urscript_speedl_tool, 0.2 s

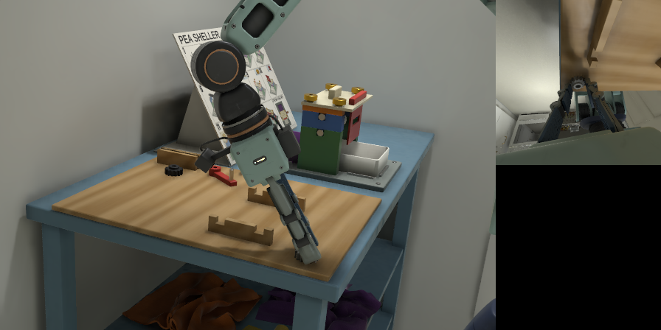R 107 366 793, 50 87 -1, 2 0 100, 31. Base. Camera 1262, 2 31 95, 100 -6 0

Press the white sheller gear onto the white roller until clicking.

speedl(in_tool([0.000, 0.000, 0.000, 0.00, 0.00, 0.00]), a=5)
rq_move(253)
set_base([0.000, 0.000, 0.00])
